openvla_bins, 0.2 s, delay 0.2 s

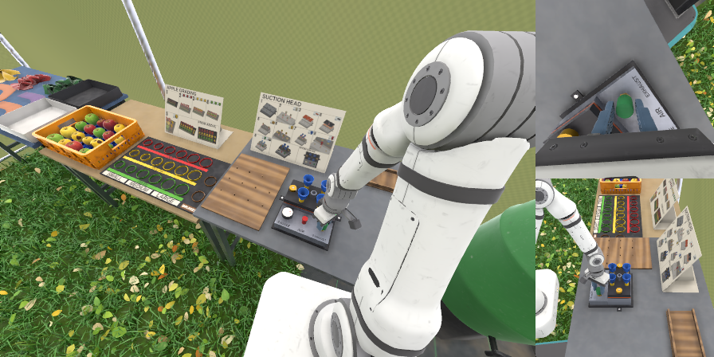R 205 165 712, 0 64 76, -82 44 -37, 33. Base. Camera 737, 0 -64 -76

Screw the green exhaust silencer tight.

128 128 128 128 75 65 77 128 128 128
